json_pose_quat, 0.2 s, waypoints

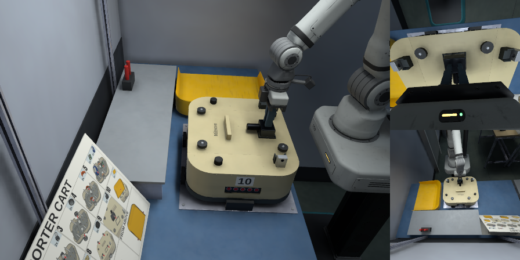R 382 75 187, 1 0 -100, -1 100 0, 13. Base. Camera 634 857 769, -3 -78 -63, -100 -1 6
{"arm": {"position": [0.382, 0.075, 0.187], "rotation": [0.005, -0.004, 1.000, 0.002], "gripper": 0.013}, "base": [0.000, 0.000, 0.000]}

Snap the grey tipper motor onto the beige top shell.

{"arm": {"position": [0.382, 0.075, 0.164], "rotation": [0.001, -0.008, 1.000, -0.002]}, "base": [-0.001, 0.000, 0.000]}
